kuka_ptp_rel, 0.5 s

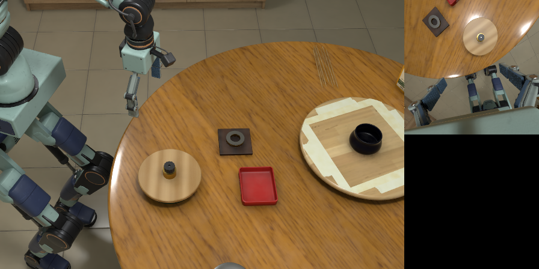R joints -6 7 -1 112 0 61 5, 429 36 263, 0 0 -100, 0 -100 0, 138. Torso joints 303. Base. Camera 843 -791 1224, -19 61 -77, 95 32 2

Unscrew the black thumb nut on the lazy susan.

PTP_REL {A1 -0.04, A2 -0.72, A3 0.02, A4 0.58, A5 -0.04, A6 -0.09, A7 0.08}
SET_base({forward 59.9, left 0.0, turn_left 0.00})
